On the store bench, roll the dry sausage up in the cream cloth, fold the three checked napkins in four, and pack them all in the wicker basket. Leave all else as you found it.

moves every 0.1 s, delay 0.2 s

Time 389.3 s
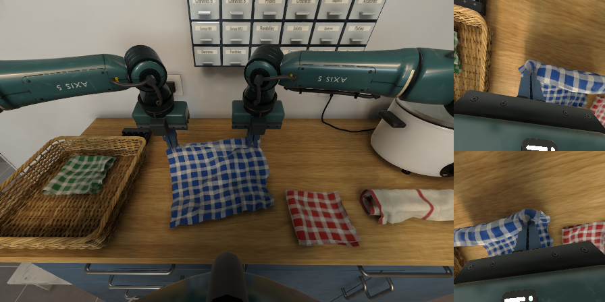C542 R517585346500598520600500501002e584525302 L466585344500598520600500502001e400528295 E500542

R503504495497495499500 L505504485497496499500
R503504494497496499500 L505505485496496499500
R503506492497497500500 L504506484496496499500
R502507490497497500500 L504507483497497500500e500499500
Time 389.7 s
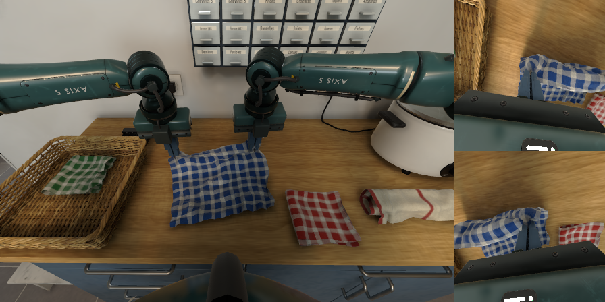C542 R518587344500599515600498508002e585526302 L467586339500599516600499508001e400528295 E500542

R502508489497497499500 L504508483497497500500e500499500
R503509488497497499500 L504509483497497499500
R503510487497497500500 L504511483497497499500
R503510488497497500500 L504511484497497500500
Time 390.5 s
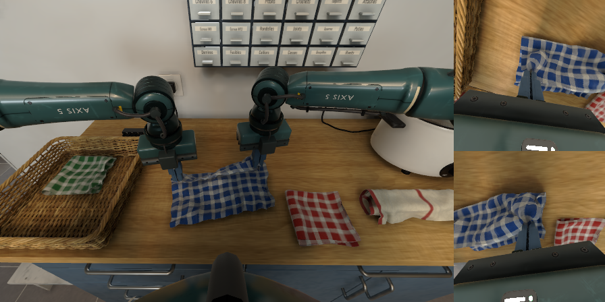C542 R521595334500600505598499518002e589530301 L471595323500600505598499518001e400532296 E500542

R504513488497498500500 L503513486497498500500
R503513488497498500500 L503513487497498500500
R503513490 L503513490
R503512492 L503512491
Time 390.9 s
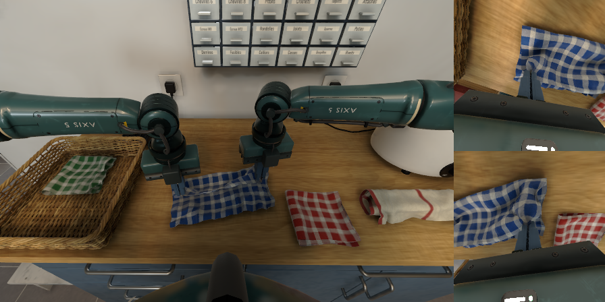C542 R522601328500600501598500520002e591534301 L473601317499600501598500520001e400535296 E500542

R502511492 L503511491
R502511492 L502510492
R502511493 L502511492
R502510493 L502510493
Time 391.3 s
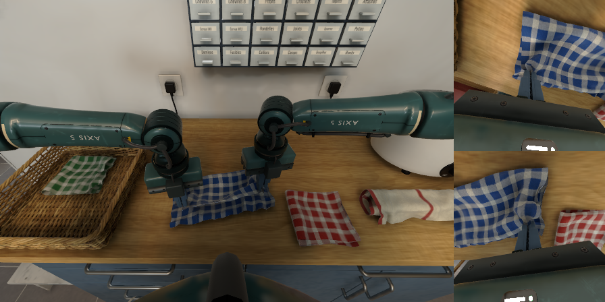C542 R523606324500600500598500520002e593536300 L474606313499600500598501520001e401537297 E500542

R501506495 L501506496
hold
hold
L500500500
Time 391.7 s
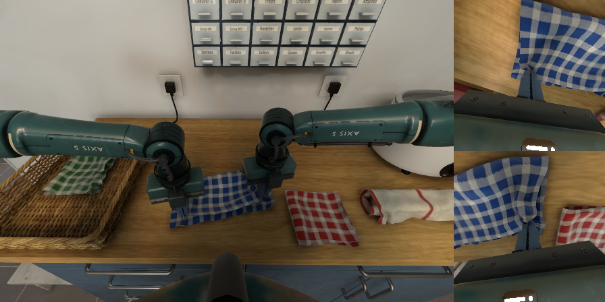C542 R524609321500600500598500520002e594537300 L474609311500600500598501520001e401539297 E500542

R501500500
R501503497 L501503497
R501506494500501500500 L502506494500501500500
R501507492 L503507492
R501507492500501500500e502499499 L503506493500501500500
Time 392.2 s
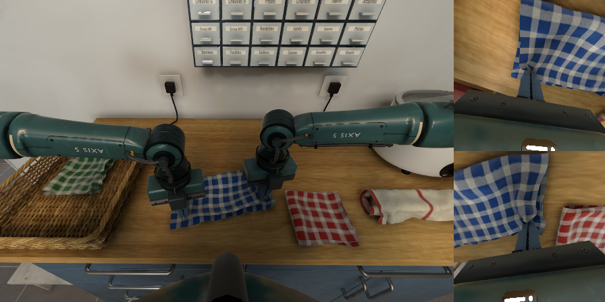C542 R524610321500600500598500520002e594538299 L475610310500600500598501520001e401539297 E500542

R501507494 L503506494e503500502
R500505496 L502506495
R501506496 L502505496
R501506496500500500510 L501505496500500500510
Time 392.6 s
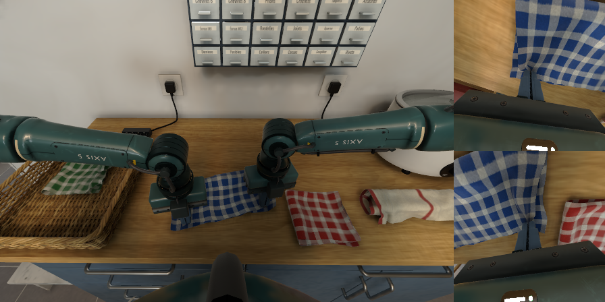C542 R525613318500600500598500519002e595538299 L476613307499600500598501519001e403540298 E500542

R501503498500500500505 L500503498500500500506
R501501500500500500505 L498502499500500500504
R502500500
R502500500500500500509 L498500499500500500504
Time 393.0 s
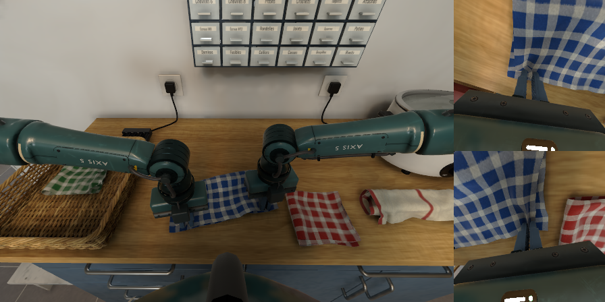C542 R525615316500600500598500519004e595539299 L476614306499600500598501519008e403541298 E500542

R502500501 L497500499
R502500501500500500504 L497500500500500500504
R503500501 L498500500
R503499500 L498500500
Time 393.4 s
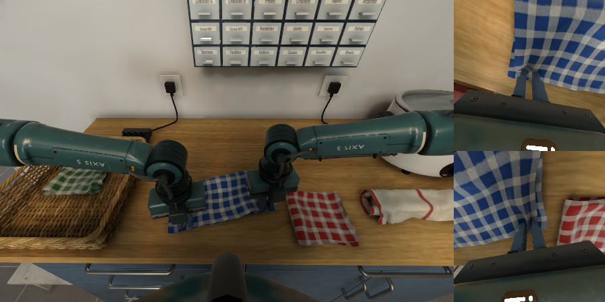C542 R526615317500600500598500518017e596539299 L475615306500600500598500519017e402541298 E500542

R504498501 L496499499
R505498501 L495498499
R505499501 L494499499
R506500501 L493500499
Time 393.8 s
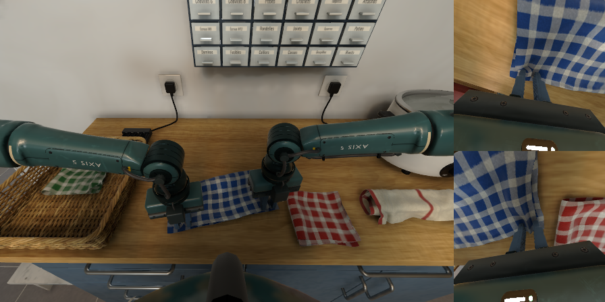C542 R528614317500600500598500519017e597539298 L474614305500600500598500519017e401541297 E500542

R507500502 L493500498
R507500502 L493500498
R506500501 L493500499
R506501501 L492500499
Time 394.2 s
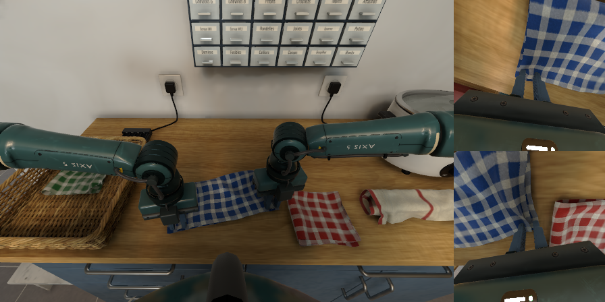C542 R530614317500600500598500519017e599538297 L471614305500600500598500519017e398541295 E500542

R507501501 L493500498
R506499501 L494499498
R504493501 L496495499
R501487501 L498490500
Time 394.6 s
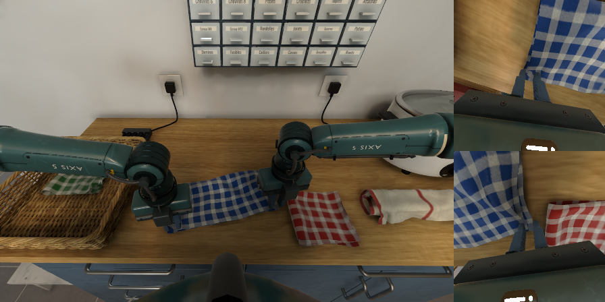C542 R533614318500600500598500518017e602538295 L467614304499600500598500519017e395540292 E500542

R500484500 L499487500
R501484500500500500504 L499487501499500500507
R504485504 L498488508
R508485508500500500506 L497488516500500500509
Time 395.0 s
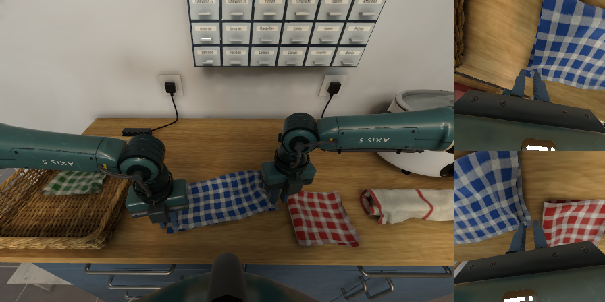C542 R534609318500600500598500518017e602536294 L467610304499600500598501519017e394539292 E500542

R510486511 L497489518
R509486511500500500503 L497490518500500500506
R509486511 L497490519
R509486511500500499504 L496490518500500500507
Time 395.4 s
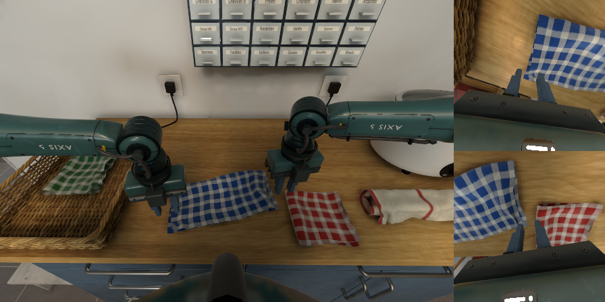C542 R538602322500600500598500518026e605533292 L465604311500600499598500519037e393536291 E500542

R510486511 L496489518
R509487509 L496490517e503491501
R506492506 L498494511e502495501
Le500499500
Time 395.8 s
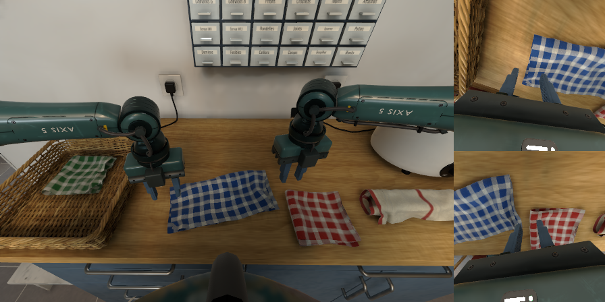C542 R542596327501600500598499518030e606531291 L464599319500600499598500519044e394533291 E500542

hold
hold
R512496498500507501504 L501502500
R524492497500515501508e517496484 L501505499
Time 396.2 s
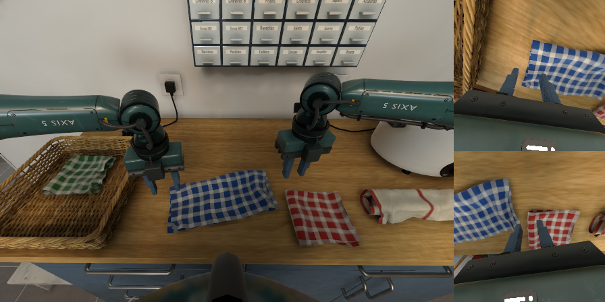C542 R542595328501600500598499518030e606530290 L464599320500600499598500519044e394533291 E500542

R529490496500518500500e519494481 L502507499
R529491496500517500504 L502507499
R529491496500517500500 L501507499
R529491496499518500504 L501506499
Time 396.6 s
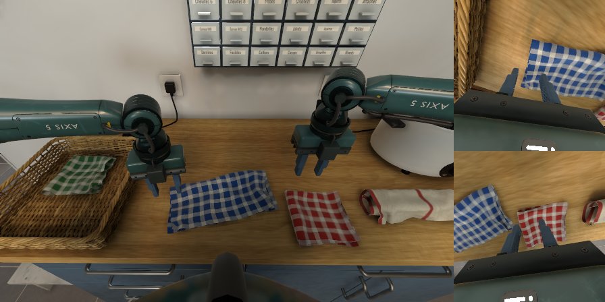C542 R552592326500600500600500497042e612529285 L464601320500600499598500519044e394534292 E500542

R528491496499518500500 L502506499
R528491496500517500505 L502506499500501500500
R529490496500517499500 L502506499
R529490496500518499503 L502506499
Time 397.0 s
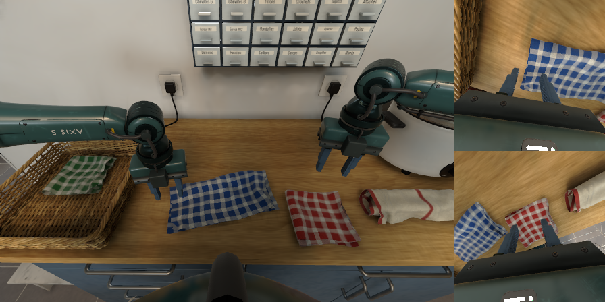C542 R566587324500600500595500468051e621530274 L465604319500600499598501518044e395535293 E500542

R528491497500518500500 L501506499
R528493496500517500506 L501506499
R528494496500517500500 L501506499
R527496495500518500505 L501506499
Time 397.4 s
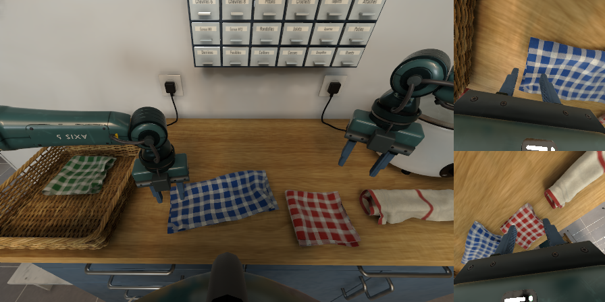C542 R577584323500600500585500447058e625530267 L465607319500600499598500518044e396536293 E500542

R526498495500518500500 L501506499
R526498495500518500505 L502506499
R526498495500518500500 L502506500500501500500
R526499495500518500505 L501506500
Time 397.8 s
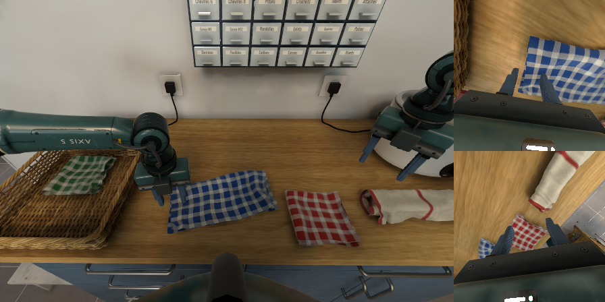C542 R589582321500600500567500426069e629532259 L466609319500600499598501518044e396538294 E500542

R526499495499518500500 L501506499
R526498495499517500504 L501506499
R526498496500517500500 L500506500
R526499495500518499506 L500506500
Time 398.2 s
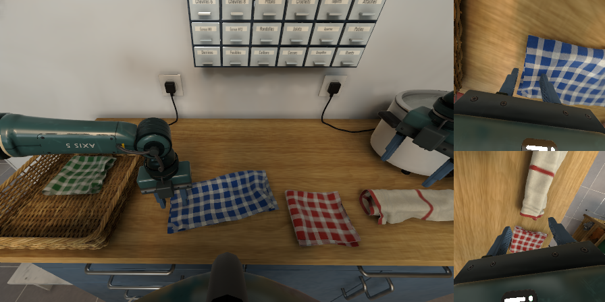C542 R600581318499600499544500410079e632534252 L467612318500600499599501517044e397539294 E500542

R526499495500518499500 L500506500
R526498495500518500505 L500506500
R526498495500518500500
R524499495500516500500
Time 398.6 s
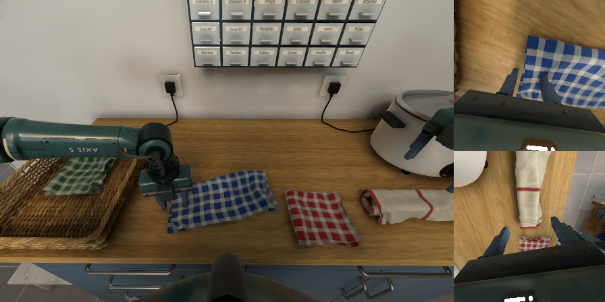C542 R611581316500600500519500402089e633536246 L467615318500600499599501517044e397540294 E500542

R515500497500510500500
hold
hold
hold
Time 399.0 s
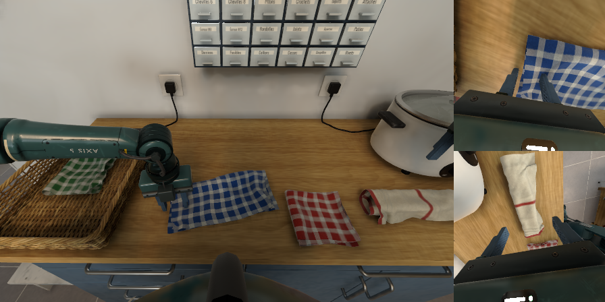C542 R620580315500600500499500400090e634537242 L467615318500600499599500517044e397541294 E500542

hold
L500502500
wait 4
L500502500500500500495
L502502500500500500490
L502502501
L502502501500500501495
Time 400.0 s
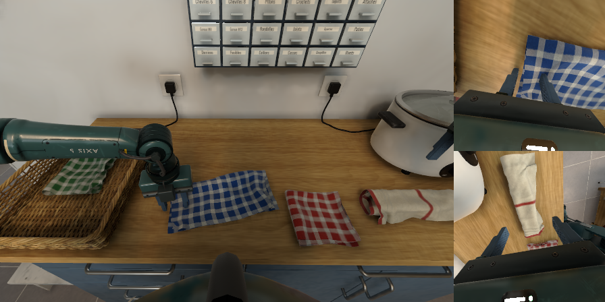C542 R619580315500600500500500400090e634537242 L467615318500600500599500517043e397541294 E500542

L502502500
L502502500500500501495
L502502500
L502502500499500500495
